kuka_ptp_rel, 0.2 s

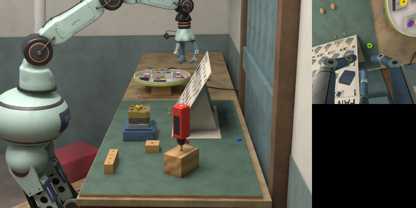R joints -24 47 53 -5 74 -19, 602 259 227, 3 -3 -100, 71 70 0, 39, tips 0 -29 146, 23 13 146, -23 14 146. Torso joints 306. Base. Camera 615 -1938 693, -7 95 -29, 100 6 -2

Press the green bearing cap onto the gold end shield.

PTP_REL {A1 -0.66, A2 6.51, A3 -5.87, A4 -0.55, A5 -0.64, A6 6.43}
GRIP(42.9)
